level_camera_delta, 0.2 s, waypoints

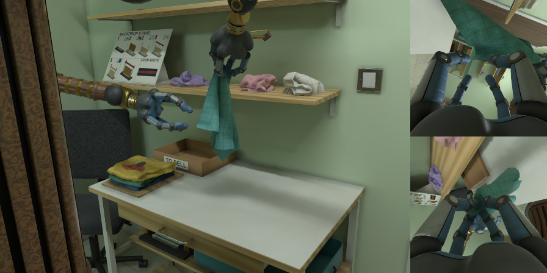R 63 117 1188, -14 74 65, -58 47 -67, 3, tips 0 -13 174, 10 -2 172, -1 10 172, -10 0 173. L -88 271 1197, 90 25 -36, 43 -43 79, 59, tips 0 39 179, 39 0 179, 0 -40 179, -39 0 179. Base. Camera 617, -1 28 96, 100 4 0

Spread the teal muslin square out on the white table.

R500500501500500500497t500513492i481502486m501480487r521500486 L507502497501499500498t500499500i499500500m500501500r501500500 B500500500
